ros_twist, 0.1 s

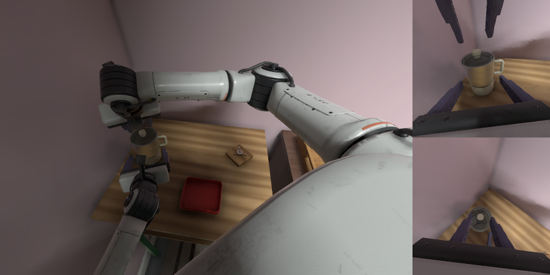R 595 -108 190, 56 -11 -82, -19 -98 0, 51. L 576 -97 64, 86 -30 -41, -33 -94 0, 108. Base. Head -35 46. Camera 136 -47 561, 57 -40 -72, -58 -82 0

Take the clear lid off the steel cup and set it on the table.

right_twist: {linear: {x: 0.044, y: -0.010, z: -0.110}, angular: {x: 0.00, y: 0.00, z: 0.00}}
right_gripper: {position: 0.051}
left_twist: {linear: {x: 0.092, y: -0.034, z: -0.087}, angular: {x: 0.00, y: 0.00, z: 0.00}}
left_gripper: {position: 0.108}
cmd_vel: {linear: {x: 0.000, y: 0.000}, angular: {z: 0.00}}
head: {pan: 0.00, tilt: 0.00}
